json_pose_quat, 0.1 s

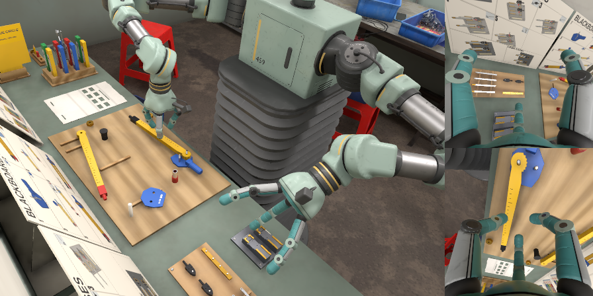R 384 -157 893, -3 -4 -100, 99 -16 -2, 43, tips 0 -30 147, 26 15 146, -25 15 147. L 517 341 1039, 78 -25 -57, 32 -63 71, 142, tips 0 82 147, 71 -41 147, -71 -41 147. Base. Camera 855 556 1586, -54 -51 -67, -74 66 10
{"right": {"position": [0.384, -0.157, 0.893], "rotation": [0.008, 0.762, 0.647, -0.024], "gripper": 0.043, "thumb": [0.000, -0.030, 0.147], "index": [0.026, 0.015, 0.146], "middle": [-0.025, 0.015, 0.147]}, "left": {"position": [0.517, 0.341, 1.039], "rotation": [0.291, 0.826, 0.320, 0.361], "gripper": 0.142, "thumb": [0.000, 0.082, 0.147], "index": [0.071, -0.041, 0.147], "middle": [-0.071, -0.041, 0.147]}, "base": [0.000, 0.000, 0.000]}

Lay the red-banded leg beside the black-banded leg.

{"right": {"position": [0.411, -0.173, 0.894], "rotation": [0.015, 0.891, 0.453, -0.021], "gripper": 0.044, "thumb": [0.000, -0.031, 0.147], "index": [0.025, 0.015, 0.146], "middle": [-0.025, 0.015, 0.146]}, "left": {"rotation": [0.290, 0.826, 0.319, 0.361]}}
